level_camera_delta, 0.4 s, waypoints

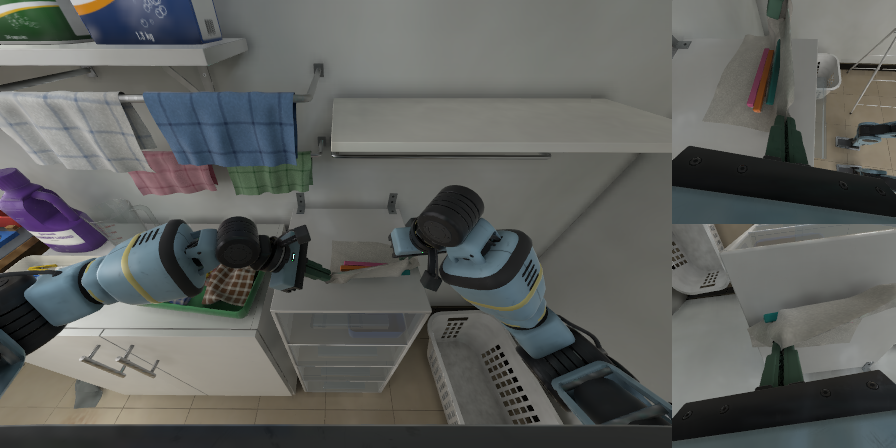R 161 410 335, -4 92 39, -99 0 -12, 3. L -27 438 299, 70 70 15, -4 25 -97, 2. Base. Head 0 43. Camera 1397, 0 68 73, 100 0 0

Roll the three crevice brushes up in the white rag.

R508501477497495500502 L501507493504504501501 B500500500 E499500
